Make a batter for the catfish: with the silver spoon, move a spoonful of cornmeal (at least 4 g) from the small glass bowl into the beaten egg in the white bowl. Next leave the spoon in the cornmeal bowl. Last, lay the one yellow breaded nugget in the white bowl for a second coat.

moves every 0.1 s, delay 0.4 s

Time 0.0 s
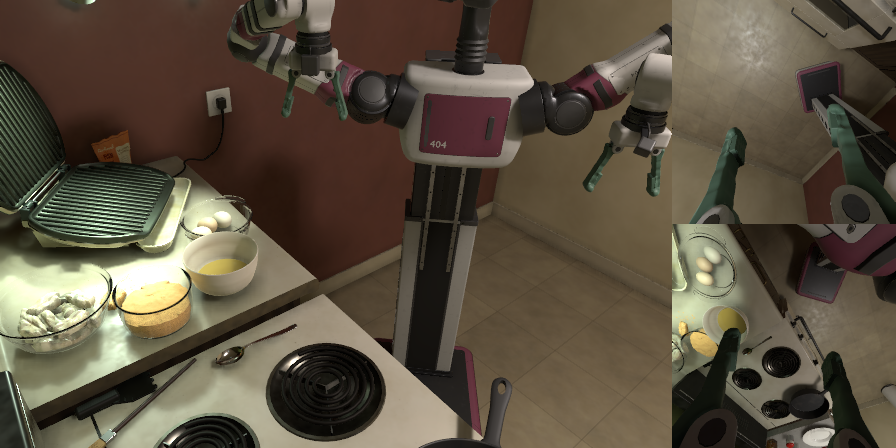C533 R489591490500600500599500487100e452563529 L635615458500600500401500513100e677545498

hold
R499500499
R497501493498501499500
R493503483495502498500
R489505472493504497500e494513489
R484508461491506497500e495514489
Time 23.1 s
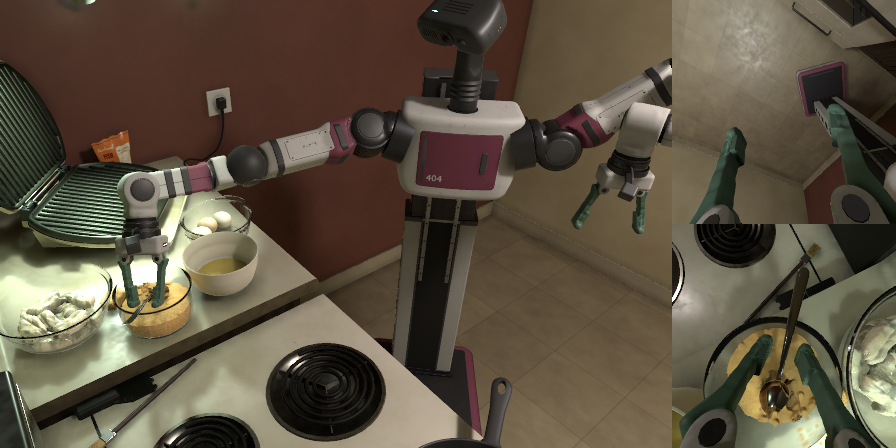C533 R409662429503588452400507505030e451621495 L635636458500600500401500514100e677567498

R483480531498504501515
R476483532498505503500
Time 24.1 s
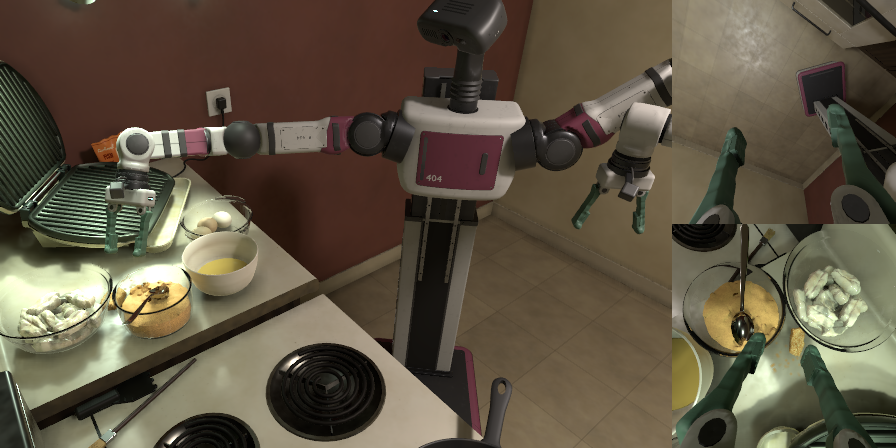C533 R392651456489584447402500521046e446615518 L635636458500600501401500514100e677567498

R495517491497504504500
R497512492498503504500
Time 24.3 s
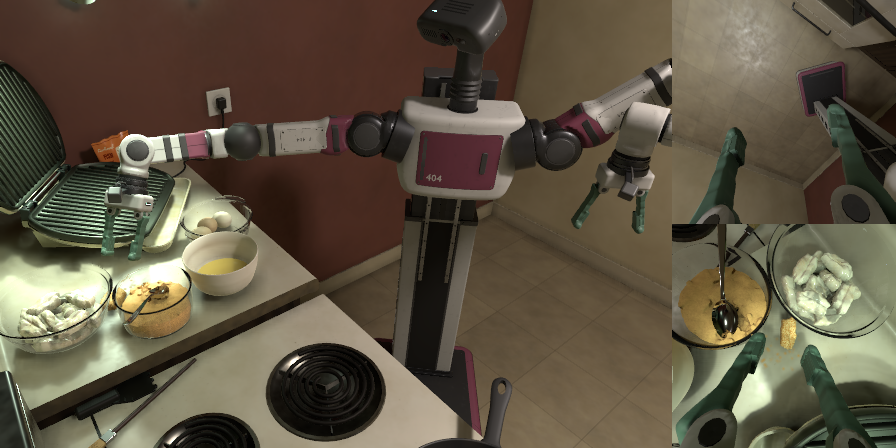C533 R388657458485583446403499526046e446618520 L635636458500600500401500514100e677567498

R499507494
R500503497499501501500
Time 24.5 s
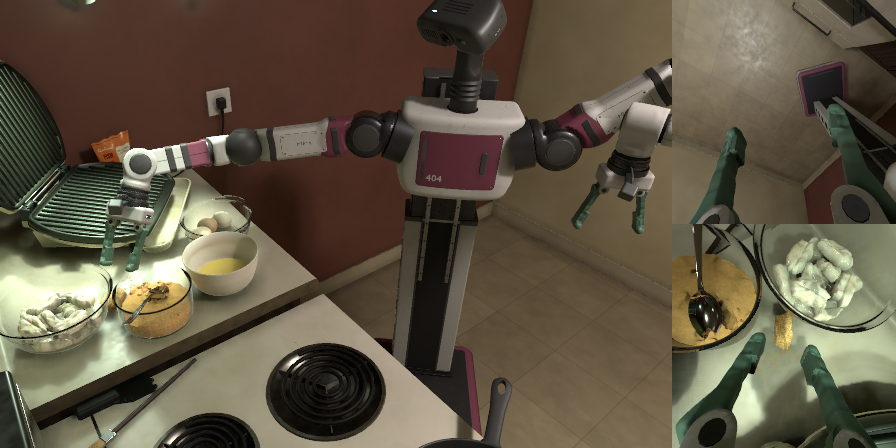C533 R385664458480581445404497529046e446622520 L635636458500600500401500514100e677567498

hold
hold
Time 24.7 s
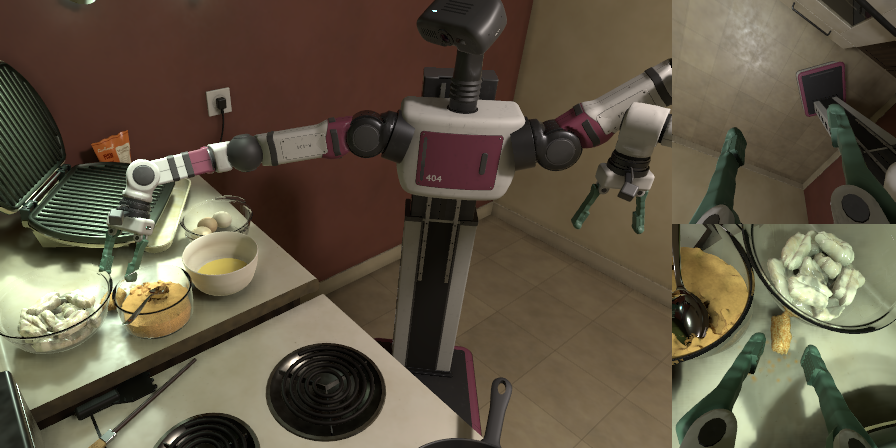C533 R384668456476579444406494532046e447625520 L635636458500600500401500514100e677567498

hold
hold
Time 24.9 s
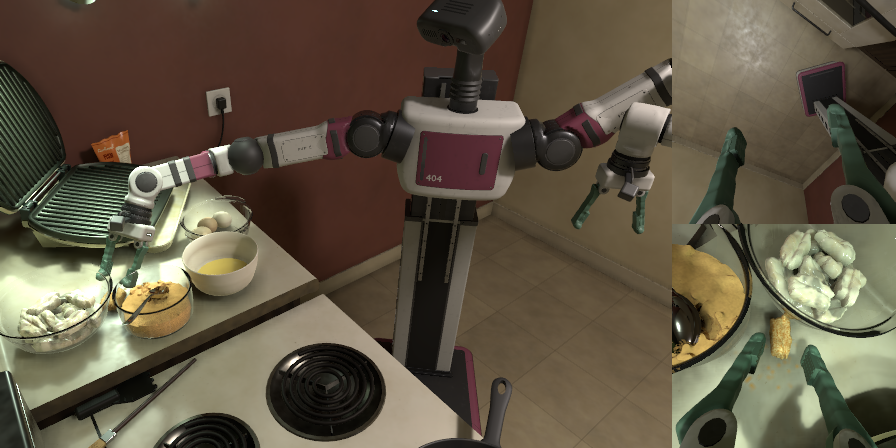C533 R384670454474578443406493534046e447627520 L635636458500600500401500513100e677567498

hold
hold
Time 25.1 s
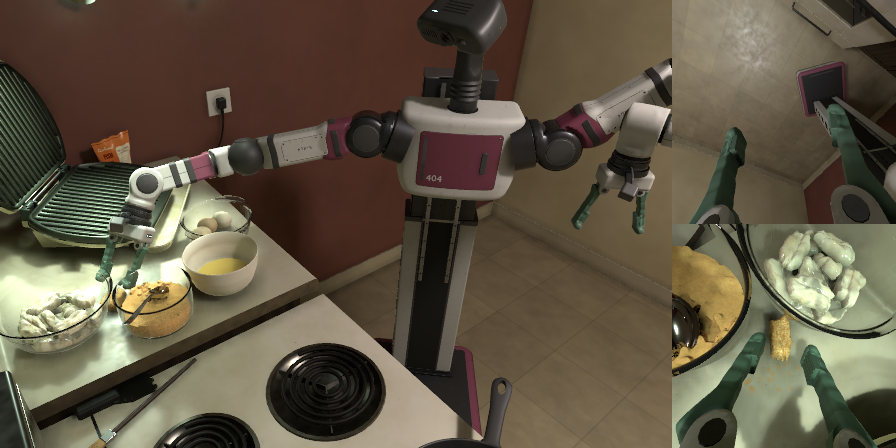C533 R384670454473578443406493534046e447627520 L635636458500600500401500514100e677567498

hold
hold
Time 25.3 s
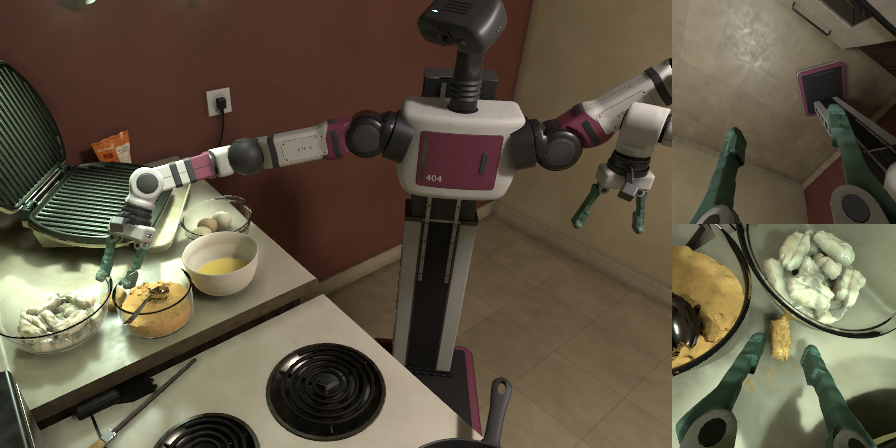C533 R384670454473578443406493534046e447627520 L635636458500600500401500514100e677567498

hold
R499502498
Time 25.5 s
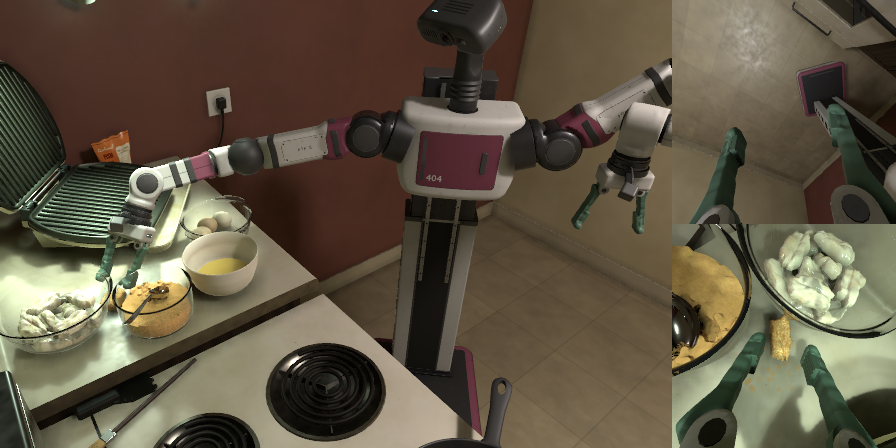C533 R384670454473578443406493534046e447627520 L635636458500600500401500514100e677567498

R499505496
R498509493
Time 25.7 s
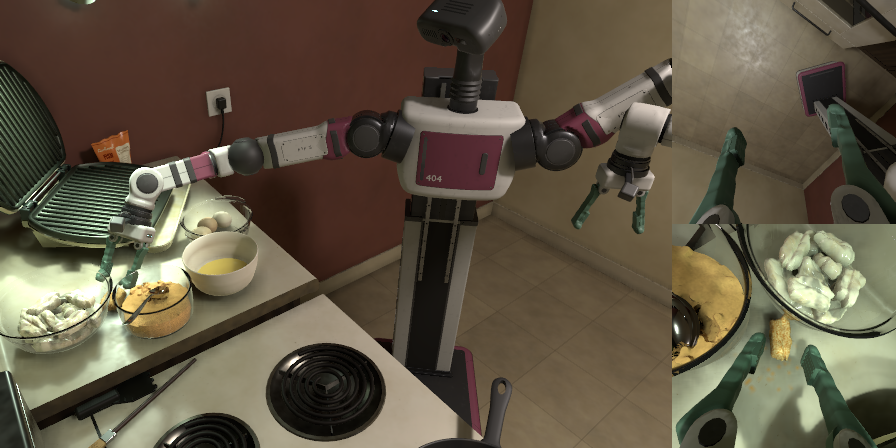C533 R384670454473578443406493534046e447627520 L635636458500600500401500514100e677567498

R497511490
R498510490
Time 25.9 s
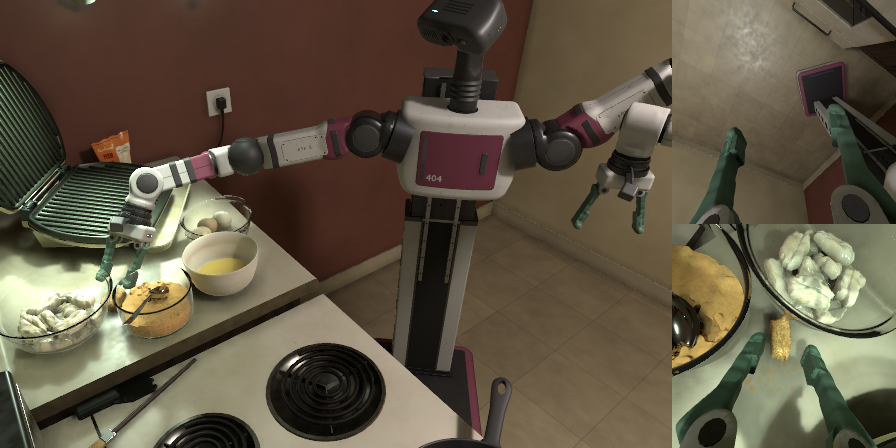C533 R384670454473578443406493534046e447627520 L635636458500600500401500514100e677567498

R499509492
R499506495
